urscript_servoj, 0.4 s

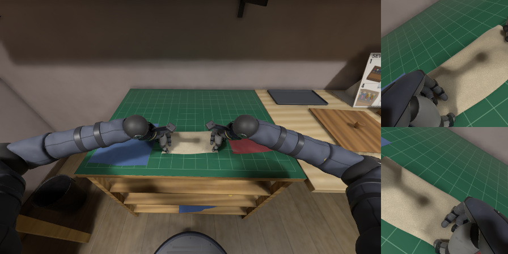R joints 61 45 -70 118 49 -74 69, 499 -100 817, -13 22 -97, 99 9 -12, 14, tips 15 26 124, 15 66 125, 6 44 74, -10 41 66, -21 39 59. L joints 71 47 -82 118 52 -69 72, 492 100 817, -15 -19 -97, -98 14 12, 14, tips 15 -26 124, 15 -66 125, 6 -44 74, -10 -40 66, -21 -39 59. Torso joints 591. Base. Head 0 45. Camera 131 0 1305, 71 0 -71, 0 -100 0
servoj([1.0651, 0.7815, -1.2219, 2.0521, 0.8562, -1.2949, 1.2107]) # right
rq_move(218) # right
set_thumb([0.015, 0.026, 0.124]) # right
set_index([0.015, 0.066, 0.125]) # right
set_middle([0.006, 0.044, 0.074]) # right
set_ring([-0.010, 0.041, 0.066]) # right
set_little([-0.021, 0.039, 0.059]) # right
servoj([1.2381, 0.8138, -1.4279, 2.0674, 0.9135, -1.2036, 1.2513]) # left
rq_move(218) # left
set_thumb([0.015, -0.026, 0.124]) # left
set_index([0.015, -0.066, 0.125]) # left
set_middle([0.006, -0.044, 0.074]) # left
set_ring([-0.010, -0.040, 0.066]) # left
set_little([-0.021, -0.039, 0.059]) # left
set_torso([0.591])
set_base([0.000, 0.000, 0.0000])
set_head([0.0016, 0.7871])

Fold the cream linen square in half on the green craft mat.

servoj([1.0551, 0.7921, -1.2227, 2.0814, 0.8468, -1.3017, 1.2274]) # right
rq_move(219) # right
set_index([0.015, 0.066, 0.126]) # right
servoj([1.2296, 0.8286, -1.4288, 2.0996, 0.9028, -1.2111, 1.2684]) # left
rq_move(217) # left
set_thumb([0.016, -0.025, 0.124]) # left
set_index([0.015, -0.066, 0.126]) # left
set_ring([-0.010, -0.041, 0.066]) # left
set_base([0.000, 0.000, 0.0004])
set_head([0.0034, 0.7867])
